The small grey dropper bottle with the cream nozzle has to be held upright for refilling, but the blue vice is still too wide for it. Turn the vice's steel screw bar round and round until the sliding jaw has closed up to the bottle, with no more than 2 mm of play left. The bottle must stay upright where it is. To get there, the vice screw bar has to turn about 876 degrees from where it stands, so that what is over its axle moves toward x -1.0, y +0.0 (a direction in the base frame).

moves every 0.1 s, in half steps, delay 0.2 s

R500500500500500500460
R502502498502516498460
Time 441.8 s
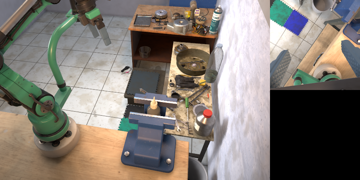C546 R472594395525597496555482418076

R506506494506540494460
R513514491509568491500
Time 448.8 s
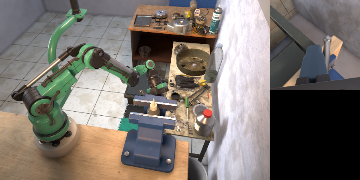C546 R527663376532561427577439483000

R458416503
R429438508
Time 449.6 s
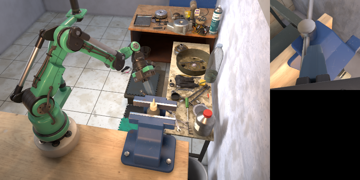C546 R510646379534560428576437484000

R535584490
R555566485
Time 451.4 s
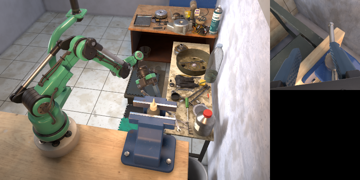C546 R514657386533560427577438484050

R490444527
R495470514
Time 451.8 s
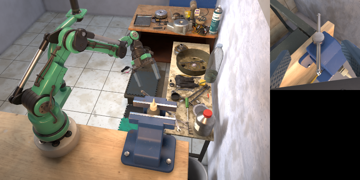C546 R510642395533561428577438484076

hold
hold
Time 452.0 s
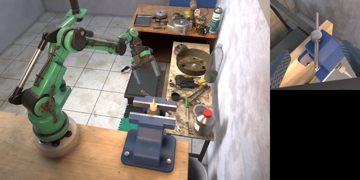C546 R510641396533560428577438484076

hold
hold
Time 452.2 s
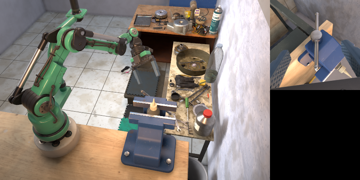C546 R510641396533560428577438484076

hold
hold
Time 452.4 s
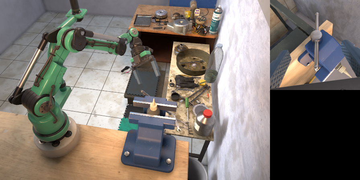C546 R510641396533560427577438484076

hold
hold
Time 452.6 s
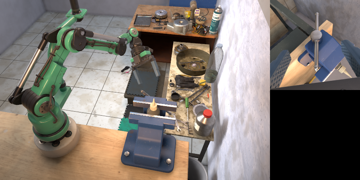C546 R510641396533560427577438484076

hold
hold
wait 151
done
